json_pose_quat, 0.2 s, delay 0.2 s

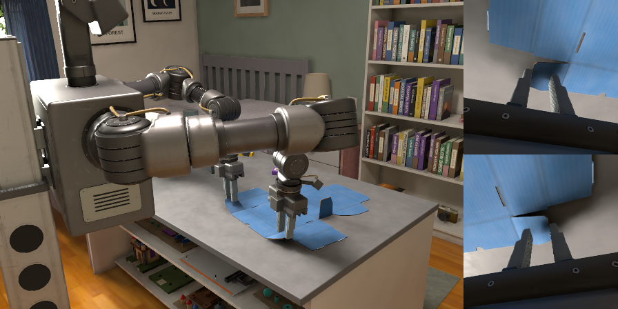R 499 -138 649, 0 10 -100, 3 -99 -10, 27. L 490 147 648, 0 -10 -100, 3 -99 10, 27. Base. Camera -112 -973 1209, 45 83 -31, 87 -49 -3
{"right": {"position": [0.499, -0.138, 0.649], "rotation": [0.049, -0.999, -0.013, 0.001], "gripper": 0.027}, "left": {"position": [0.490, 0.147, 0.648], "rotation": [0.049, 0.999, 0.017, 0.001], "gripper": 0.027}, "base": [0.000, 0.000, 0.000]}

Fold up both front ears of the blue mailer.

{"right": {"position": [0.499, -0.130, 0.669], "rotation": [0.118, -0.993, -0.016, 0.003], "gripper": 0.026}, "left": {"position": [0.491, 0.139, 0.668], "rotation": [0.115, 0.993, 0.015, 0.000], "gripper": 0.026}}
